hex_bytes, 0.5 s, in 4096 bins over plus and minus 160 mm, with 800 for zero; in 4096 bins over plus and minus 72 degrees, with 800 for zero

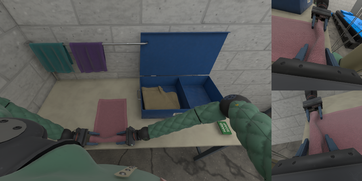R -123 844 276, -92 39 -3, -4 -3 100, 55. L -273 844 273, 92 39 3, 2 4 -100, 57. Base. Head 20 49. Camera 859, 0 76 65, 100 0 0

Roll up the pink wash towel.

8048038077FC7FE7FB8FC8038028028038007FE8C9800800800800800
